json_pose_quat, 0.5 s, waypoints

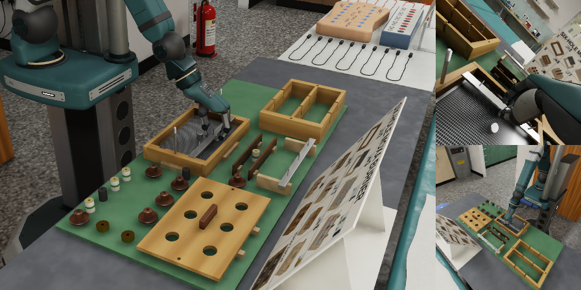R 39 521 52, 0 0 -100, -1 100 0, 11, tips 15 35 125, 24 61 125, 7 61 125. Base. Camera 960 985 664, -76 -37 -53, -46 89 3
{"arm": {"position": [0.039, 0.521, 0.052], "rotation": [0.001, 0.004, -1.000, 0.000], "gripper": 0.011, "thumb": [0.015, 0.035, 0.125], "index": [0.024, 0.061, 0.125], "middle": [0.007, 0.061, 0.125]}, "base": [0.000, 0.000, 0.000]}

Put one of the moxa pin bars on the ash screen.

{"arm": {"position": [0.038, 0.523, 0.049], "gripper": 0.000, "thumb": [0.016, 0.050, 0.120], "index": [0.023, 0.055, 0.124], "middle": [0.006, 0.053, 0.122]}}
